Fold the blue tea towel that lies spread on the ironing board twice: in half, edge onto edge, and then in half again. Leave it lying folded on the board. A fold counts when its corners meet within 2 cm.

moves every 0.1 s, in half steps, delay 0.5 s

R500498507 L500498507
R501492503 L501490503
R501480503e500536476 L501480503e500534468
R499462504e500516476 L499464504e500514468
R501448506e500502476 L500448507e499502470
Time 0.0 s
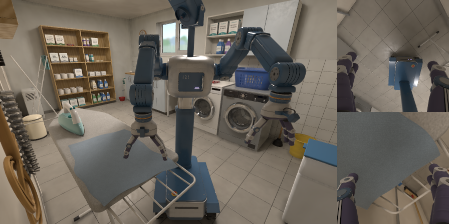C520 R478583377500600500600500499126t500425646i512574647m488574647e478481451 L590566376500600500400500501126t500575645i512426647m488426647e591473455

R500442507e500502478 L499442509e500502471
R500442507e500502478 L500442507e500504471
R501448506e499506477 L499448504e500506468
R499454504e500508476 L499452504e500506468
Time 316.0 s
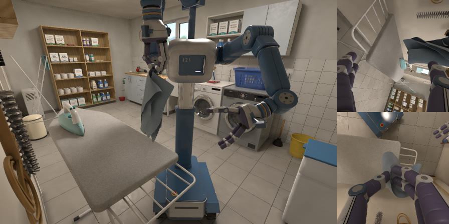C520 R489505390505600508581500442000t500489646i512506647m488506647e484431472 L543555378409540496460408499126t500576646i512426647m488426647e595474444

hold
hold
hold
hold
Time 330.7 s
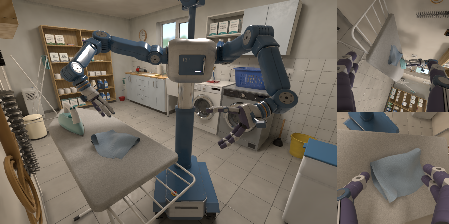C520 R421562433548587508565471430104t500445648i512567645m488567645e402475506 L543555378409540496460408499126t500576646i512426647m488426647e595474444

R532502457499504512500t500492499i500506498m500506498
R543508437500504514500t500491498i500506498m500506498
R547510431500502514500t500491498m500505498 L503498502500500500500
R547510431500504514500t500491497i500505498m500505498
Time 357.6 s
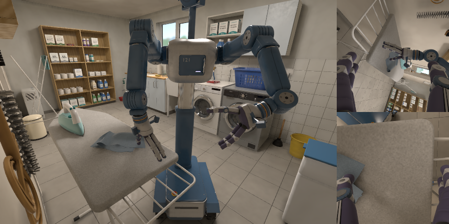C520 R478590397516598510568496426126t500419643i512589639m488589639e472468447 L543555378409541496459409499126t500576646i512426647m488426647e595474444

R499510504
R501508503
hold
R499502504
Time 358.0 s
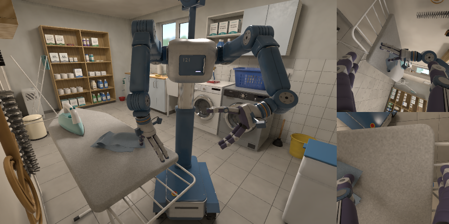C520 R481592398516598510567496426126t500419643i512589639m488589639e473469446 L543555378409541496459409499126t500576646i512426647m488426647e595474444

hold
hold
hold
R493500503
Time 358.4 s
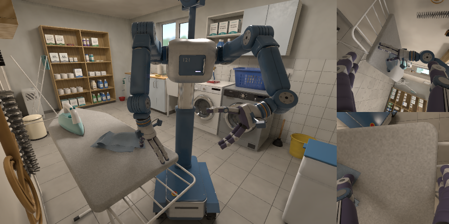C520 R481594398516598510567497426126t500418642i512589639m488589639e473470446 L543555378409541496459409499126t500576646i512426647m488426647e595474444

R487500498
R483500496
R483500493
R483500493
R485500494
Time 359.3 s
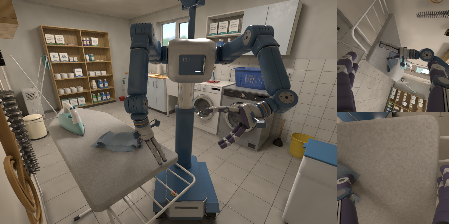C520 R477594396515598510567497426126t500418642i512589639m488589639e471472445 L543555378409541496459409499126t500576646i512426647m488426647e595474444

hold
hold
hold
R494496501
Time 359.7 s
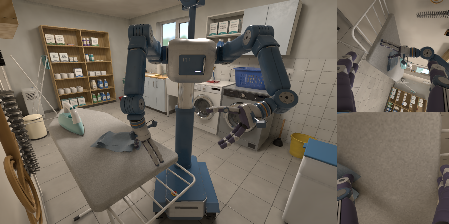C520 R475594395516598510567497426126t500418642i512589639m488589639e469473445 L543555378409541496460409499126t500576646i512426647m488426647e595474444

R492494497
R489494495
R488496497
R489496498
R489496498
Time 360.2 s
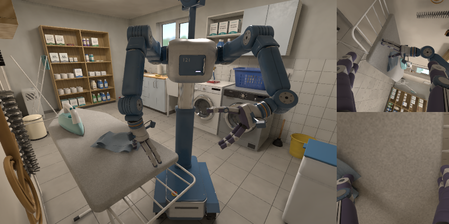C520 R473594394516598510567497426126t500418642i512589639m488589639e468474445 L543555378409540496460409499126t500576646i512426647m488426647e595474444

R489496498
R487496498
R488498499
R488498499
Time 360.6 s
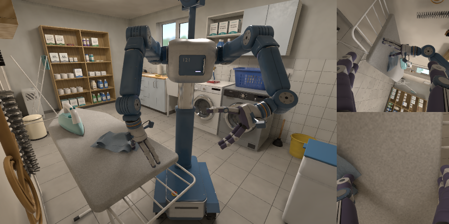C520 R471594392516598510567496426126t500419643i512589639m488589639e467474445 L543555378409541496459409499126t500576646i512426647m488426647e595474444

R489498498
R489496498
hold
hold
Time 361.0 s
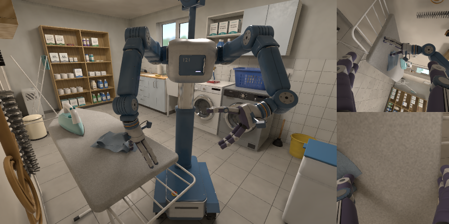C520 R469593391516598510567496426126t500419643i512589639m488589639e465475445 L543555378409541496459409499126t500576646i512426647m488426647e595474444

R498498506
hold
R498496506
R499486504
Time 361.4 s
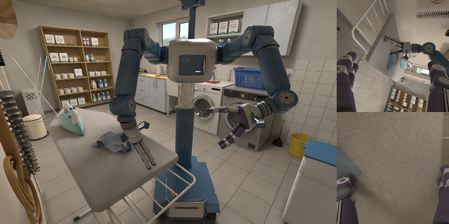C520 R467593390516598510567496426126t500419643i512589639m488589639e465476445 L543555378409541496459409499126t500576646i512426647m488426647e595474444

R499474502
R498468503
R494468505
R491468506
R489470505
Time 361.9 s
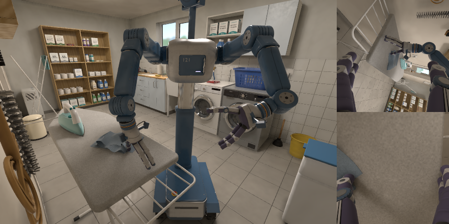C520 R467593390516598510568496426126t500419643i512589639m488589639e465476445 L543555378409541496459409499126t500576646i512426647m488426647e595474444

R485474504
R480478508
R477480509
R474482509
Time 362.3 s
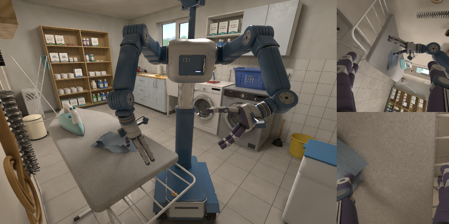C520 R466587389516598510567496426126t500419643i512589639m488589639e464471447 L543555378409540496460409499126t500576646i512426647m488426647e595474444

R483488508
hold
hold
hold
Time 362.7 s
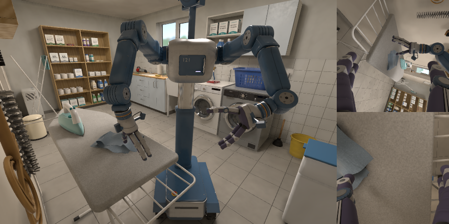C520 R463582389516598509568496426126t500419643i512589639m488589639e461468448 L543555378409541496460409499126t500576646i512426647m488426647e595474444

R476494520498502499500
R454490536497502498500
R440486546
R441486547497500498500
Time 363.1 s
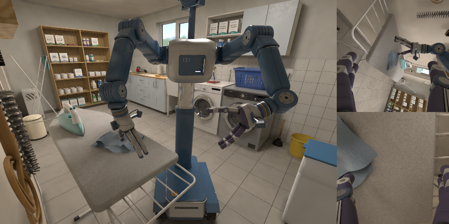C520 R461581390516598510568496426126t500419643i512589639m488589639e460467449 L543555378409541496459409499126t500576646i512426647m488426647e595474444

R446486543497500498500
R454488536
R460490533498500499500
R467492531
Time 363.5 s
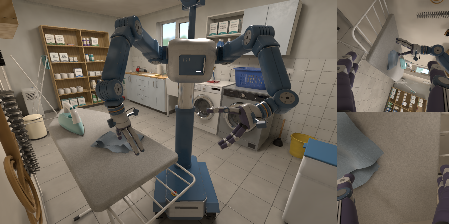C520 R454580394518598508567494426126t500419643i512589639m488589639e453464452 L543555378409540496460409499126t500576646i512426647m488426647e595474444

R476494520
hold
hold
R498496506
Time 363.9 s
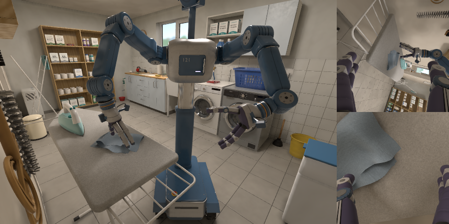C520 R445578401520598506567491426126t500419643i512589639m488589639e442461459 L543555378409540496460409499126t500576646i512426647m488426647e595474444

R498498506
R499510504
R501524503
R504530501
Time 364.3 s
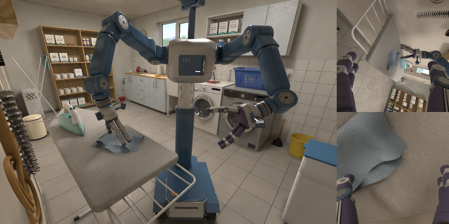C520 R443577403520598505567490427126t500419643i512589639m488589639e439460460 L543555378409541496459409499126t500576646i512426647m488426647e595474444

R506530499
R504526501
R503522502
R501518503
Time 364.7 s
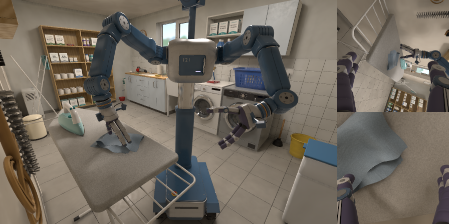C520 R443580403520598506567490427126t500419643i512589639m488589639e440462459 L543555378409541496459409499126t500576646i512426647m488426647e595474444

R498516506
R498514506
R498512506
R497510505
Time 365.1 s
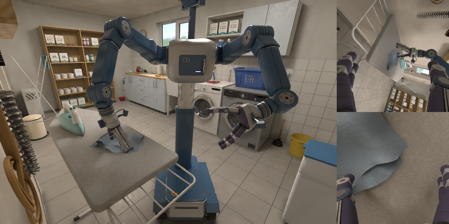C520 R445586401520598506567491427126t500419643i512589639m488589639e443466456 L543555378409541496459409499126t500576646i512426647m488426647e595474444

R495508507
R495506507
R497506508
R498504506
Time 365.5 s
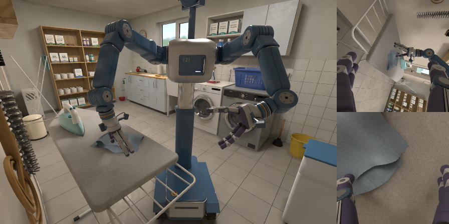C520 R445590401520598506567490427126t500419643i512589639m488589639e444469454 L543555378409541496459409499126t500576646i512426647m488426647e595474444

hold
hold
R495498507
hold
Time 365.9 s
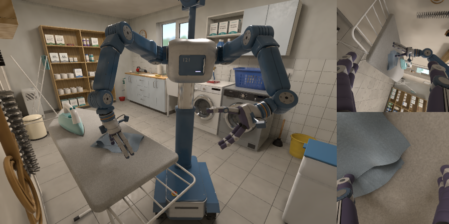C520 R445592401520598506567490427126t500419643i512589639m488589639e444471454 L543555378409541496459409499126t500576646i512426647m488426647e595474444

hold
R490498508
R483498508
R478498507
R477498509
R477498509
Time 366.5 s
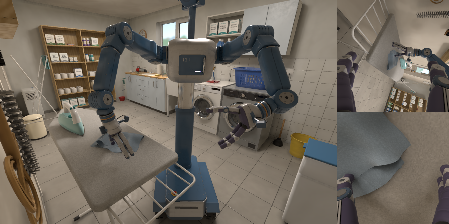C520 R445592401520598506567491427126t500419643i512589639m488589639e444471453 L543555378409541496459409499126t500576646i512426647m488426647e595474444

R480498508
R480498508
R480498508
R477498509
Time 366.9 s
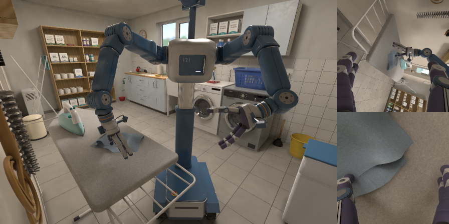C520 R442592401520598506567491426126t500419643i512589639m488589639e442472454 L543555378409541496460409499126t500576646i512426647m488426647e595474444

R477498509
R479498510
R482498509
R486498507
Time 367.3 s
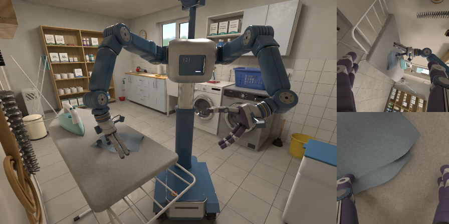C520 R439592402520598506567491426126t500420643i512589639m488589639e440472455 L543555378409540496460409499126t500576646i512426647m488426647e595474444

hold
hold
hold
hold
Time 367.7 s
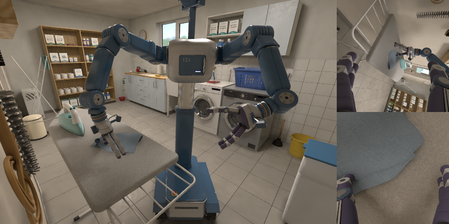C520 R435592402520598506567491426126t500420643i512589639m488589639e438473456 L543555378409541496459409499126t500576646i512426647m488426647e595474444

R498472503
R497448498
R488436489
R477442484
R471442478
